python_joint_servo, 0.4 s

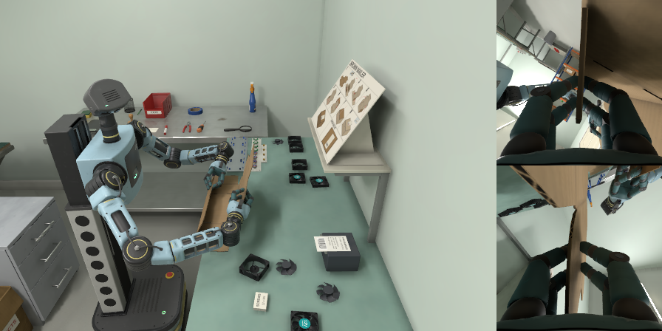R joints 39 51 -43 84 -26 54 16, 558 -145 941, 27 96 6, -92 24 32, 0, tips 18 -6 130, 19 6 130, -19 7 130, -19 -5 130. L joints 29 26 -22 91 -79 99 50, 421 70 852, -35 -83 -43, 86 -11 -49, 0, tips 18 7 130, 19 -6 130, -19 -7 130, -19 5 130. Torso joints 588. Base. Camera 509 -1251 1698, 6 87 -49, 100 -8 -3
right.servo_j([0.677, 0.890, -0.742, 1.467, -0.445, 0.951, 0.284])
right.gripper.move(0.000)
right.move_thumb(0.018, -0.006, 0.130)
right.move_index(0.019, 0.006, 0.130)
right.move_middle(-0.019, 0.007, 0.130)
right.move_ring(-0.019, -0.005, 0.130)
left.servo_j([0.508, 0.453, -0.381, 1.590, -1.383, 1.732, 0.865])
left.gripper.move(0.000)
left.move_thumb(0.018, 0.007, 0.130)
left.move_index(0.019, -0.006, 0.130)
left.move_middle(-0.019, -0.007, 0.130)
left.move_ring(-0.019, 0.005, 0.130)
torso.move(0.588)
base.move(0.000, 0.000, 0.000)

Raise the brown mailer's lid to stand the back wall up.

right.servo_j([0.689, 0.891, -0.753, 1.457, -0.448, 0.944, 0.316])
right.move_thumb(0.019, 0.017, 0.116)
right.move_index(0.019, -0.023, 0.109)
right.move_middle(-0.019, -0.027, 0.107)
right.move_ring(-0.019, 0.027, 0.106)
left.servo_j([0.622, 0.454, -0.511, 1.386, -1.266, 1.757, 0.972])
left.move_thumb(0.019, -0.015, 0.117)
left.move_index(0.018, 0.024, 0.109)
left.move_middle(-0.020, 0.028, 0.104)
left.move_ring(-0.019, -0.023, 0.111)
